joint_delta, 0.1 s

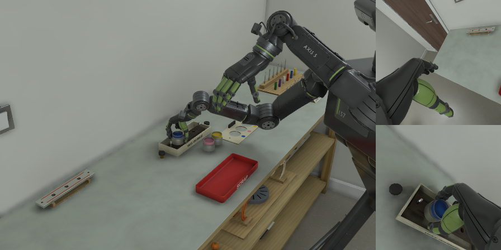R joints 27 31 4 81 1 -84 42, 532 -511 47, 0 -1 -100, 60 -80 1, 58, tips 15 10 124, 24 83 126, 6 83 125, -10 40 66, -22 40 60. L joints 114 18 -75 81 76 -99 59, 534 44 450, 0 0 -100, -100 0 0, 96, tips 15 12 123, 21 -106 124, 4 -106 125, -13 -107 122, -28 -104 102. Torso joints 449. Base. Camera 964 929 885, -28 -84 -46, -95 31 0

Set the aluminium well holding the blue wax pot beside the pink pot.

R499500500503500498500491t500505500i500495500m500495500r500500500l500500500 B500500500
